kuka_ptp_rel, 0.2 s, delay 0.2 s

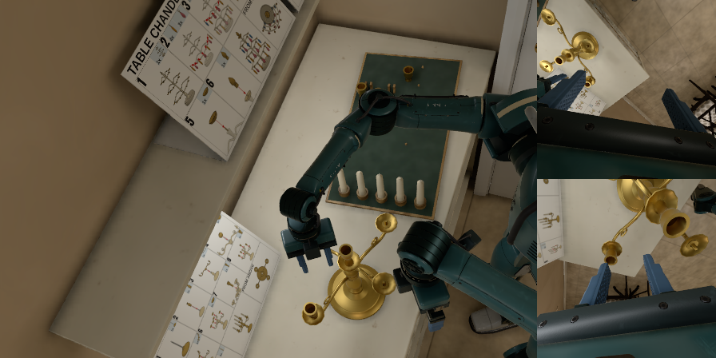R joints 98 23 -87 66 -76 88 135, 569 -86 337, 1 25 -97, -100 1 -1, 48. L joints 153 21 -120 78 -35 103 -133, 398 122 582, 0 0 -100, 0 100 0, 110. Torso joints 494. Base. Camera 524 443 1626, 7 -52 -85, -95 22 -21

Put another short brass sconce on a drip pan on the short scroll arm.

R: PTP_REL {A1 -0.66, A2 9.77, A3 0.95, A4 9.50, A5 0.89, A6 1.29, A7 -4.11}
